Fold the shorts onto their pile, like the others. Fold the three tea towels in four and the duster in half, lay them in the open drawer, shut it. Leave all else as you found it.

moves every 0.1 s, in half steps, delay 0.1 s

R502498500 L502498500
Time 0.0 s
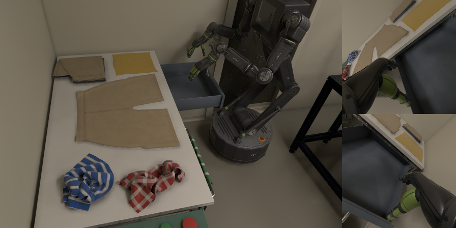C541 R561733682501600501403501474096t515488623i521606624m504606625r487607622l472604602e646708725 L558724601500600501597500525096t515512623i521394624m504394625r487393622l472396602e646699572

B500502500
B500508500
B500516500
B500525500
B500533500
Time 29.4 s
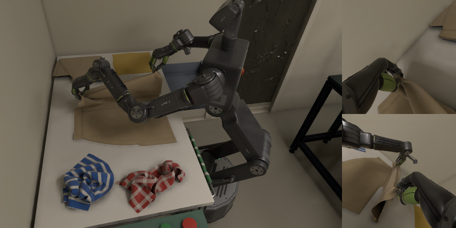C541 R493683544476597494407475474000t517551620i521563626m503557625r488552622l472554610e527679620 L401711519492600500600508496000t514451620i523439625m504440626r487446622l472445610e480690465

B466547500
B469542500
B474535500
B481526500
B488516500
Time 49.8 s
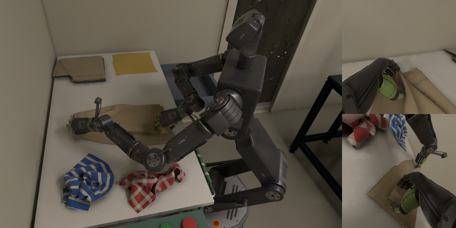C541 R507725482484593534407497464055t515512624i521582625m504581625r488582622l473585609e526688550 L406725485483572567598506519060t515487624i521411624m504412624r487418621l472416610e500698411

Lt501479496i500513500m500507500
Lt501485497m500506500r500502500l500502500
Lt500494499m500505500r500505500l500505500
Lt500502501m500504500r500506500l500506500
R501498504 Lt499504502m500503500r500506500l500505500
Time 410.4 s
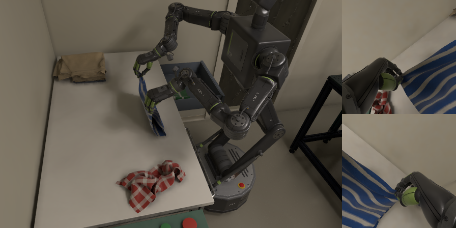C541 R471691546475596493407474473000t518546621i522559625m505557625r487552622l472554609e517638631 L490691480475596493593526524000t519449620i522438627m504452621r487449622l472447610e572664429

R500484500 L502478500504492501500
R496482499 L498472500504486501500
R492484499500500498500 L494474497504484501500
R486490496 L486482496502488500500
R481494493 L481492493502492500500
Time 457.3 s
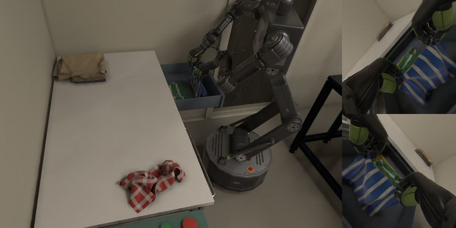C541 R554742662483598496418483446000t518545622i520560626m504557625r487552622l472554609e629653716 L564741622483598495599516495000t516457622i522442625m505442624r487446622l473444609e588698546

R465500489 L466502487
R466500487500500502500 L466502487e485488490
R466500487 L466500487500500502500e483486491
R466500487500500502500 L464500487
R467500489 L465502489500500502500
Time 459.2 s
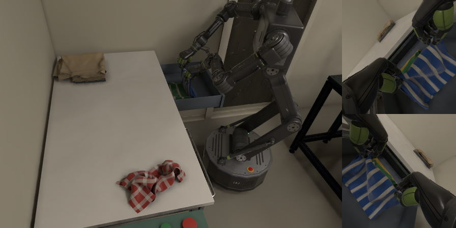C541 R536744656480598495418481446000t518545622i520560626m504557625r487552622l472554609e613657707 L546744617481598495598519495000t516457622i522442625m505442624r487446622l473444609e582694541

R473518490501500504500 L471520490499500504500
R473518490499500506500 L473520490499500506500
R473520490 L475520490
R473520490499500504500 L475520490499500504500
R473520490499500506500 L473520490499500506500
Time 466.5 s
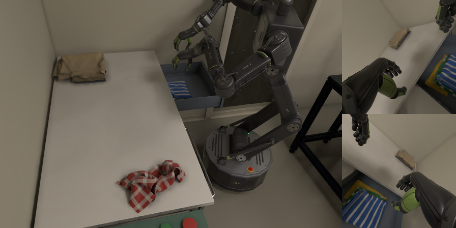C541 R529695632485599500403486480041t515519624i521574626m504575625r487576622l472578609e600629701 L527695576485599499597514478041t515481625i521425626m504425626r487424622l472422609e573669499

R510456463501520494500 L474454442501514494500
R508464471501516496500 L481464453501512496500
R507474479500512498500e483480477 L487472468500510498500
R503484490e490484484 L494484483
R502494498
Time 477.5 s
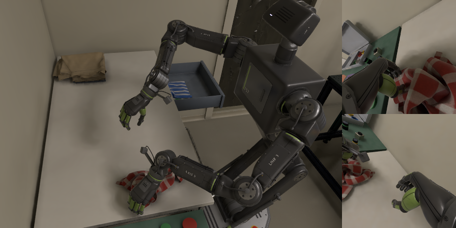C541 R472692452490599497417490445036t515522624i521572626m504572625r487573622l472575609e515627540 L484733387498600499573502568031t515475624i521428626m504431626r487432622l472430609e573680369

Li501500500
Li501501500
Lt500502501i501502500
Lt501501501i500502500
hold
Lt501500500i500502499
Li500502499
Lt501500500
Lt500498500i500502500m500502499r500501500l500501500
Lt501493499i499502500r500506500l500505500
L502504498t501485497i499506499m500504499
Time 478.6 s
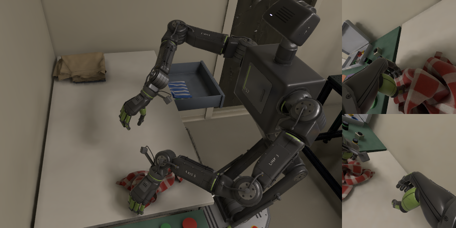C541 R472692453490599497417490445036t515522624i521572626m504572625r487573622l472575609e515627540 L484733387499600499573501568028t515476625i521433625m504432625r487432622l472430609e573680369

Lt502479494i499509497m500506498l500505500
Lt501485496i500507498m500505499r500503500l500503500
L502502500t500496499i500503500l500503500
Lt499505502i500499501m500500501r500503500l500503500
L504502503t499507502i500498501
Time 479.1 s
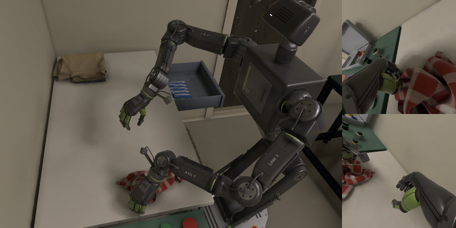C541 R472692452490599497417490445036t515522624i521572626m504572625r487573622l472575609e515627540 L484734387499600499573502568003t516458621i521441623m504438623r487439622l472437609e573680370

L504504501t499506502m500500501r500503500l500502500
Lt500505502i500497501l500502500
Lm500500501
Lt500504501m500499501r500499500l501500500
L504506501t500504501i501498501m500500501r500496500l500496500
Lt500500501m500499501r500499500l500499500
Lt501494499i500502500m500501500r500501500
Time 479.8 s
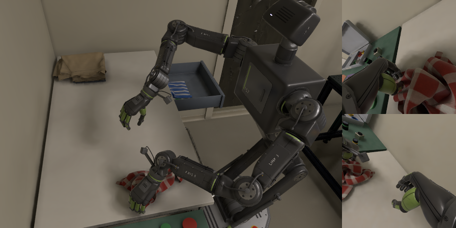C541 R472692453490599497417490445036t515522624i521572626m504572625r487573622l472575609e515627540 L484733387498600499573502568010t515464623i521439624m504439624r487441622l473439609e573680369

L504504501t501488496i500505498m500502499l500502500
Lt501488496m500503499r500502500l500502500
Lt501486495i500507498m500504499l500502500
L504504501t501489496r500501500
Li499506499m500502500
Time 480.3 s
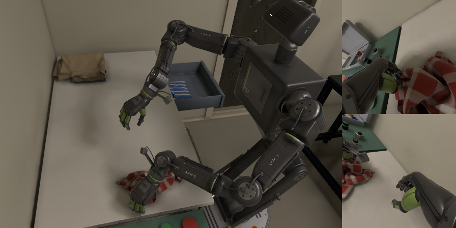C541 R472692452490599497417490445036t515522624i521572626m504572625r487573622l472575609e515627540 L484734387498600499573502568000t516456621i521442623m504442623r487442622l472440609e573680370

Lt501489495i499507498m500502500r500502500l500501500
Lt501488495i499508498m500503500l500502500
hold
Li500508498r500501500
Lt501487494i500509497m500503499r500502500l500501500
Ll500501500
Lt501486494
Ll500501500
hold
Lm501503499
hold
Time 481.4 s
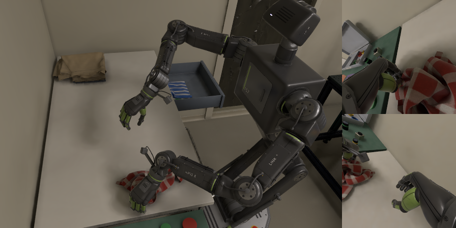C541 R472692453490599497417490445036t515522624i521572626m504572625r487573622l472575609e515627540 L484733387498600499573502568000t516455622i521443624m504445624r487446622l472444609e573680369

hold
Li499509497
L504502501
L504498503
L502490500i500510497
L502478500r500501500l500501500
L502470500
L502468502t501486494m500503499
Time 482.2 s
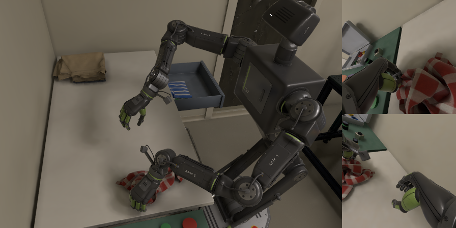C541 R472692452490599497417490445036t515522624i521572626m504572625r487573622l472575609e515627540 L484731387499600499573502568000t516455621i521443625m504446623r487446622l472444609e573679369

L502468502500500498500
L502468502
L502470500i499511496
L502476500t501486494r500501500l500501500
L502484500
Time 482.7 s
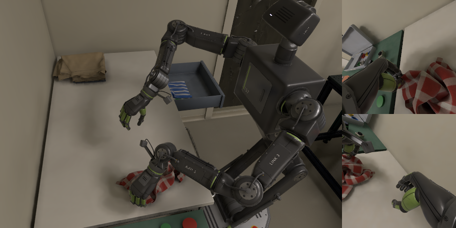C541 R472692452490599497417490445036t515522624i521572626m504572625r487573622l472575609e515627540 L484723387500600499573501568000t516454622i521442625m504446623r487447622l472445609e572677368

L502492500
Lm500503499
hold
hold
Lt501486494i499512496
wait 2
Lt502486493r500501500l500501500
Lt502485493m500502499
L502496500
L500488500
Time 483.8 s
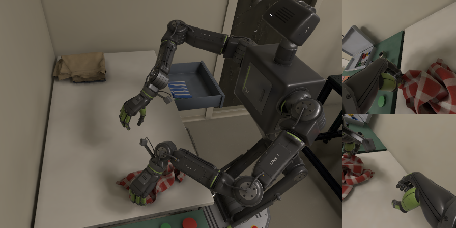C541 R472692452490599497417490445036t515522624i521572626m504572625r487573622l472575609e515627540 L485722387500600499573501568000t516453622i522442625m504448623r487448622l472446609e572676368

L498476500500504502500m500501500
L496462499500508502500i499513495
L494452497497510504500
L492446497497510504500e494474487
L492446497497510504500e492472487
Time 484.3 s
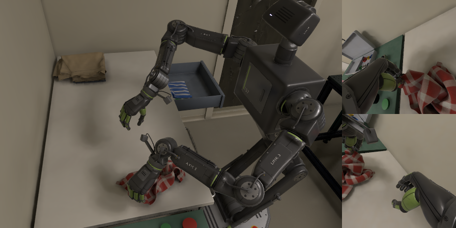C541 R472692452490599497417490445036t515522624i521572626m504572625r487573622l472575609e515627540 L483715387498600498577503564000t516453622i522442625m504449623r487449622l472447609e571674366

L492446497497512504500
L494448497497512504500
L495444495497512506500
L497446495497512506500
L495444495497512506500
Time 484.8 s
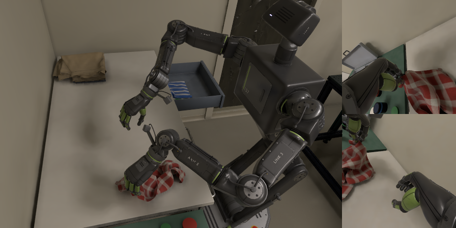C541 R472692452490599497417490445036t515522624i521572626m504572625r487573622l472575609e515627540 L481700386494600496583507555000t516453622i522442625m504449623r487449622l472447609e570667362

L497446495497514508500
L497446495497514508500
L497446493497512508500
L497444492495512507500
L499446492495514507500e504474484
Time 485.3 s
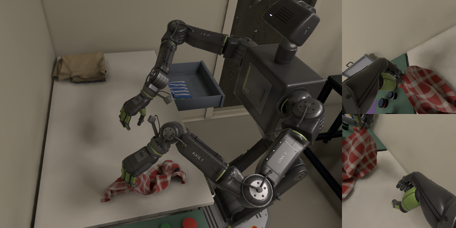C541 R472692452490599497417490445036t515522624i521572626m504572625r487573622l472575609e515627540 L479686384487599494589514544000t516453622i522442625m504449623r487449622l472447609e571662359

L501456494497512508500
L501466496499508506500
L500480498500504502500
hold
L502498502
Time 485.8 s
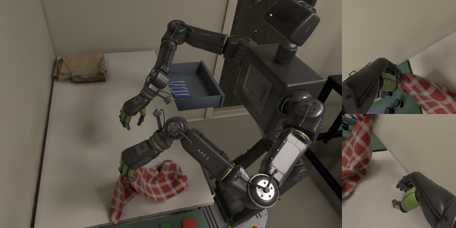C541 R472692452490599497417490445036t515522624i521572626m504572625r487573622l472575609e515627540 L478676382481598493591520535000t516453622i522442625m504449623r487449622l472447609e572657356

hold
hold
hold
hold
hold
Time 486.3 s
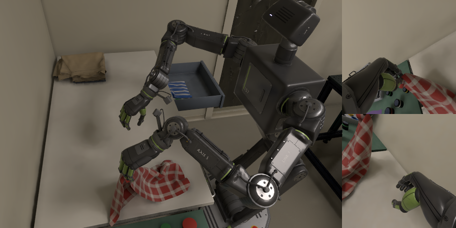C541 R472692452490599497417490445036t515522624i521572626m504572625r487573622l472575609e515627540 L478676382481598493591520535000t516453622i522442625m504449623r487449622l472447609e572657356

hold
hold
hold
hold
hold
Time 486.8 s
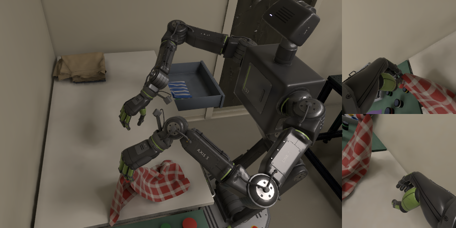C541 R472692452490599497417490445036t515522624i521572626m504572625r487573622l472575609e515627540 L478676382481598493591520535000t516453622i522442625m504449623r487449622l472447609e572657356

hold
hold
hold
R504496503 L504496503500502502500
R507494507497498504500 L503482507497502506500
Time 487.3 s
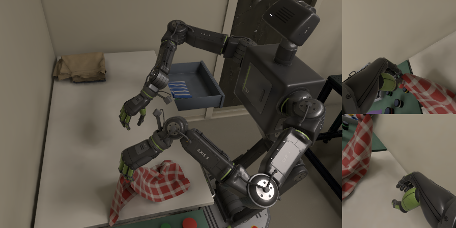C541 R472692452490599497417490445036t515522624i521572626m504572625r487573622l472575609e515627540 L478676382481598493591520535000t516453622i522442625m504449623r487449622l472447609e572657356

R510490514493494507500t500499500i500501500m500501500 L505466509496502512500
R515486522488492510500 L506446515493504519500
R520480529486490514500r500501500l500501500 L507432519491506523500
R522480530484488516500t500499500m500501500 L507424521492506525500
R520480527484488516500t500499500i500501500 L507424519492506525500
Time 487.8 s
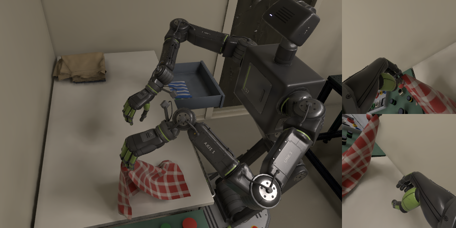C541 R475688457481597487423477441037t515521624i521573626m504573625r487574622l472576609e519629550 L478663386466593489588536530000t516453622i522442625m504449623r487449622l472447609e573656354

R517480525486488516500 L507426519492506525500e501482494
R515480524486488516500t500499500m500501500r500501500l500501500 L506426517490506525500e496480497
R515480522484488514500 L506428517491506523500e496484497
R513480522484490514500t500499500m500501500 L506428517491506523500e494486501
R511478522484490514500 L506426517491506521500e494478499
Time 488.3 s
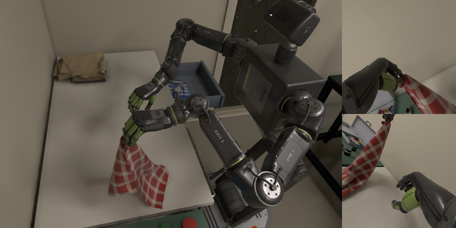C541 R478683463469590470435457437039t515520624i521574626m504574625r487575622l472577609e527634565 L478643391445582484579558521000t515453622i522442625m504449623r487449622l472447609e573652353

R511478520484490514500t500499500i500501500m500501500r500501500l500501500 L506426517489504521500
R509478520484492514500 L506428515489504519500
R510478518484492514500t500499500 L506426515489506519500
R508478517484490514500 L506424515489506519500
R508478515484490514500t500499500i500501500m500501500r500501500l500501500 L506426513489504519500
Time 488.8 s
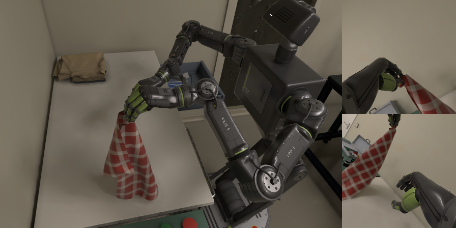C541 R480677468461580454447440440041t515519624i521575626m504575625r487576622l472578609e536640575 L479622395430568479568573511000t515453622i522442625m504449623r487449622l472447609e571646354

R506478515484492514500 L506426513491504519500
R506478515484492512500 L506428513491506519500e496476501
R504480511486492510500 L505442509492504515500
R503486507491494509500 L503458505494502511500
R502494502 L504480503497502508500
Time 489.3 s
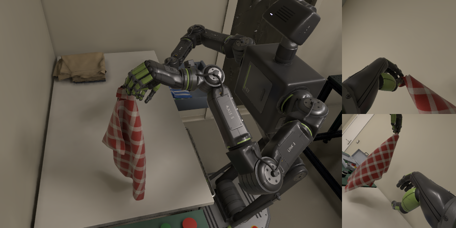C541 R481671472456568441460427445043t514518624i521576626m504576626r487577622l472579609e544647581 L479604398419555477556583502000t515453622i522442625m504449623r487449622l472447609e568639355

L504492499
R502496498
hold
hold
hold
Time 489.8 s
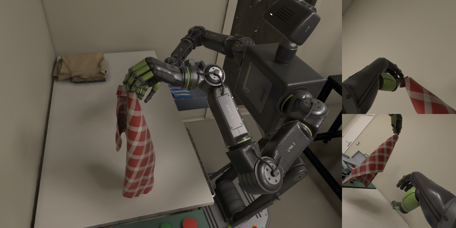C541 R481671472456567440461426446043t514518624i521576626m504576626r487577622l472579609e545649581 L479602398418552477554584500000t515453622i522442625m504449623r487449622l472447609e568639355

hold
R505496497 L504498499
hold
hold
hold
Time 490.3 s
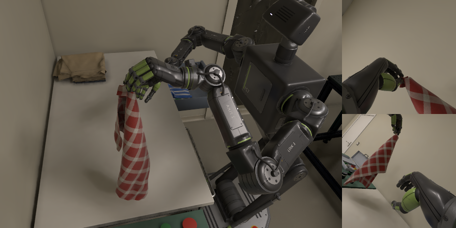C541 R481671472456567440461426446043t514518624i521576626m504576626r487577622l472579609e545649581 L479602398418552477554584500000t515453622i522442625m504449623r487449622l472447609e568639355

hold
B500499500
B499494500
B497486500
B495476499
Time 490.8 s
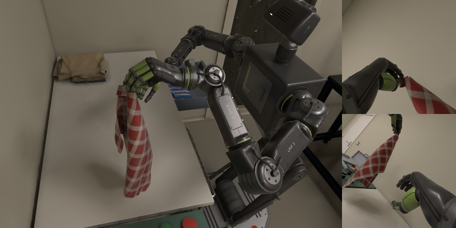C541 R481671473456567440461426446043t514518624i521576626m504576626r487577622l472579609e545649582 L479603399418552477554584501000t515453622i522442625m504449623r487449622l472447609e568639356

B493466499
R500500512 B492458499
B490452499
B489446498
B489443499
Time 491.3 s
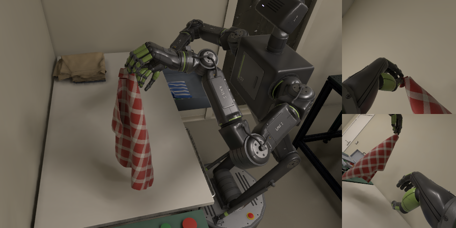C541 R479671496456567440460426446043t515518624i521576626m504576626r487577622l472579609e544649602 L477602423418552477554584500000t515453622i522442625m504449623r487449622l472447609e566639376

B489442499
B488442498
B488443498
B489447499
B490452499
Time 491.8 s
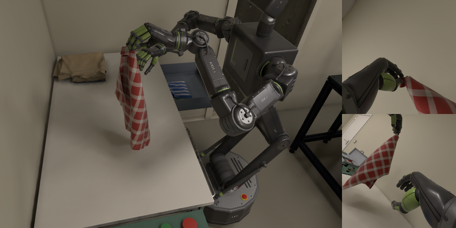C541 R477671529456567440460426446043t514518624i521576626m504576626r487577622l472579609e542649635 L474602456418552478554584500000t515453622i522442625m504449623r487449622l472447609e563639408

B492458499
B494466499
B495475499
B497485500
B499494500
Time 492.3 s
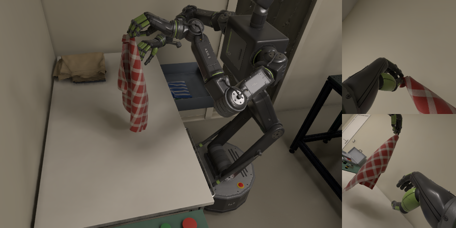C541 R475671550455567440460426447043t514518624i521576626m504576626r487577622l472579609e540649657 L472602476418552478554584500000t515453622i522442625m504449623r487449622l472447609e561639430

hold
hold
hold
hold
hold
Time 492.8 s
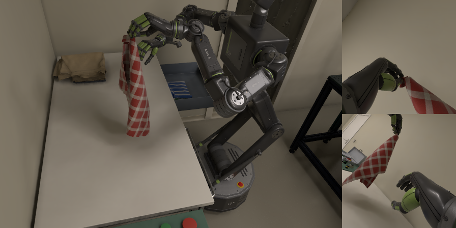C541 R475671549455567441460426446043t514518624i521576626m504576626r487577622l472579609e540649658 L472603476418552478554584500000t515453622i522442625m504449623r487449622l472447609e561639432

hold
hold
hold
hold
hold
